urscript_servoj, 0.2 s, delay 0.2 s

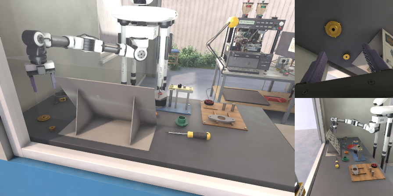R joints 54 101 -85 53 -84 101 -46, 827 -298 174, -1 1 -100, -73 69 1, 70. Torso joints 625. Base. Camera 1501 337 517, -89 -18 -43, -22 97 4
servoj([0.9424, 1.7630, -1.4805, 0.9236, -1.4593, 1.7644, -0.8107])
rq_move(93)
set_torso([0.625])
set_base([0.000, 0.000, 0.0000])

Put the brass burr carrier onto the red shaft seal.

servoj([0.9107, 1.6339, -1.5534, 0.8219, -1.5342, 1.6241, -0.8820])
set_base([0.000, 0.000, 0.0002])
